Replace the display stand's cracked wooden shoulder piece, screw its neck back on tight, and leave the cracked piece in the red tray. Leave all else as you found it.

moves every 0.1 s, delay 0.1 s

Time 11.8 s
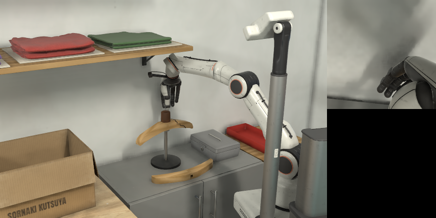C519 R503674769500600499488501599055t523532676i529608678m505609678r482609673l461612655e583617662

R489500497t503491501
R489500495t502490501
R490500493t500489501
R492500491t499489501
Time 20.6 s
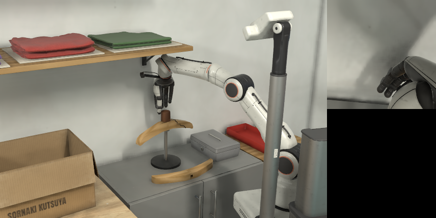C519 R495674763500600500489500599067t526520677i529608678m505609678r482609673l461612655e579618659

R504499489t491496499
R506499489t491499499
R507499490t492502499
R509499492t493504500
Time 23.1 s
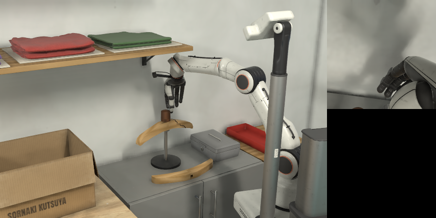C519 R509673764500600500488500599056t523531676i529608678m505609678r482609673l461612655e588610656

R500499498t504493501
R502499499t503493501
R505499497500502500500t503492501
R510499487500511500500t503493500
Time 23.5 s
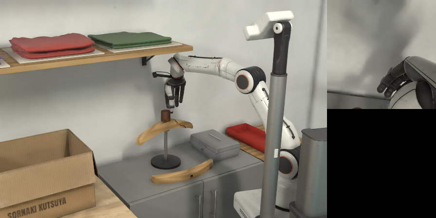C519 R510673765500600500489500599061t523526677i529608678m505609678r482609673l461612655e589610656

R512498477500521500500t502494500
R506498473501526500500t501497500
R496499474500526499500t498501500
R488500480499526498500t497503500
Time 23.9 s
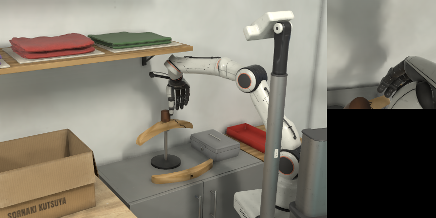C519 R512673754498600500524500597066t525521677i529608678m505609678r482609673l461612655e587608651

R484500486499525498500t497503500
R484502493499521498500
R487504499500518498500t499501500
R489506502499516499500
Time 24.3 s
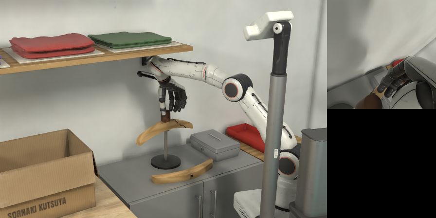C519 R505674751500600501554500584063t522524677i529608678m505609678r482609673l461612655e573622657

R491508501499510500500
R495509500499504500500
R498505499
hold
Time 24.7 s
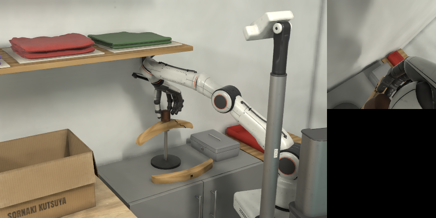C519 R502677752500600499563501578063t522524677i529608678m505609678r482609673l461612655e566632661

hold
R502499499
hold
Rt500502500i500498500m500498500r500499500l500498500
R501499499500499500500t500507500i500492500m500492500r500493500l500492500
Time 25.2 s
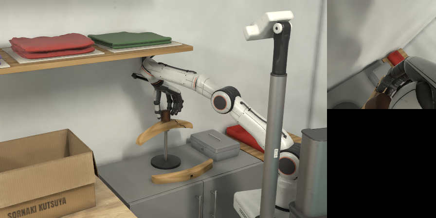C519 R502677752500600499562501578063t522524677i529608678m505609678r482609673l461612655e566632661

R501499499500497500500t500512500i500487500m500487500r500488500l500487500
R502499499501497500500t500512500i500489500m500488500r500488500l500488500
R502498499501497500500t500504500m500494500r500495500l500495500
R501498498500497500500t500501499i500498499m500498499r500494500l500495500
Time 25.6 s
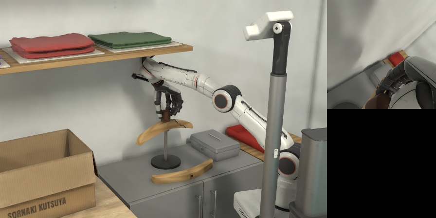C519 R502677752500600500559500580042t522534677i530597679m505598679r482597673l461598655e568629660

R501499498500498501500t500508497i500495498m501497498r500495500l500496500
R501499498500491501500t500515497i500491498m501495498
R502498498500482500500t500517496i500490498m501494498
R502498498500473500500
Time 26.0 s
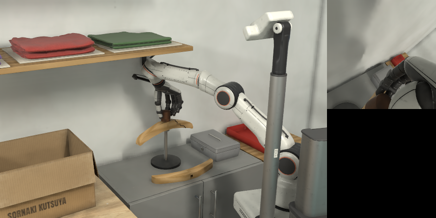C519 R502677752501600500550500587041t522535676i530596678m506598678r482591673l461594655e572622657

R502498498500467501500t500517496i499489497m500493498r500499500l500499500
R503498498500464502500
R503499498500463502500
R503499497500462502500
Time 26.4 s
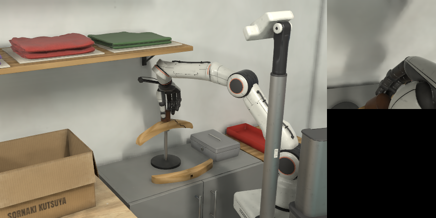C519 R502677751502600499502501600040t522536676i530596678m505598678r482591673l461594655e586609651

R504499497499463502500
R504499498499468502500
R504499499499471502500
R504499499499472502500
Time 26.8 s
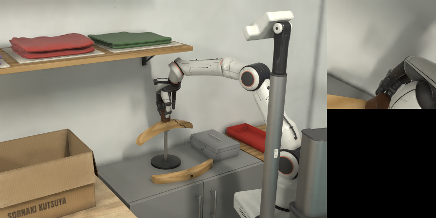C519 R502677751502600500451501587040t523536676i530596678m505598678r482590673l461593655e594604650

R504499499499473502500
R503499499499473502500
R503499499499473502500
R503498500499473502500
